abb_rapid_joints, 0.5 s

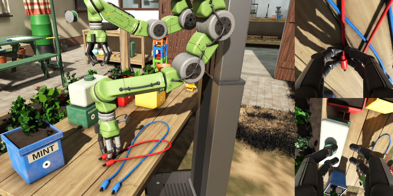R joints -17 -29 92 56 75 -165 -72, 436 -89 284, 1 0 -100, -96 27 0, 26, tips 18 -21 147, 18 21 146, -18 21 146, -18 -21 146. L joints 12 -32 53 65 147 105 73, 378 259 16, -1 0 -100, -46 89 1, 2, tips 18 8 148, 18 -10 148, -18 -17 146, -18 17 146. Torso joints 785. Base. Camera 292 992 542, -7 -92 -38, -100 8 -1
T_ROB_R: MoveAbsJ [-16.9,-28.8,91.8,55.6,75.4,-165.0,-72.3], vmax, fine, tool0;
T_ROB_R: g_MoveTo 26.1;
T_ROB_R: Set_thumb [18.4,-21.3,146.8];
T_ROB_R: Set_index [18.4,20.8,146.4];
T_ROB_R: Set_middle [-18.4,20.8,146.4];
T_ROB_R: Set_ring [-18.4,-20.9,146.4];
T_ROB_L: MoveAbsJ [11.6,-32.0,52.6,65.4,146.9,104.8,72.8], vmax, fine, tool0;
T_ROB_L: g_MoveTo 1.7;
T_ROB_L: Set_thumb [18.4,7.6,148.1];
T_ROB_L: Set_index [18.4,-10.1,147.7];
T_ROB_L: Set_middle [-18.4,-16.8,146.4];
T_ROB_L: Set_ring [-18.4,17.0,146.4];
Set_torso [785.5];
Set_base [0.0,0.0,0.0];

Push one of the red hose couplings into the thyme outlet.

T_ROB_R: MoveAbsJ [-16.4,-27.9,91.9,54.5,74.3,-163.8,-69.9], vmax, fine, tool0;
T_ROB_R: g_MoveTo 26.4;
T_ROB_R: Set_index [18.4,21.2,146.4];
T_ROB_R: Set_middle [-18.4,21.2,146.4];
T_ROB_R: Set_ring [-18.4,-21.2,146.4];
T_ROB_L: MoveAbsJ [11.4,-33.6,54.4,66.9,145.9,107.0,72.0], vmax, fine, tool0;
T_ROB_L: g_MoveTo 0.0;
T_ROB_L: Set_thumb [18.4,-22.2,129.6];
T_ROB_L: Set_index [18.4,28.7,122.3];
T_ROB_L: Set_middle [-18.4,19.3,126.1];
T_ROB_L: Set_ring [-18.4,-18.9,126.1];
Set_base [-0.1,0.0,0.0];
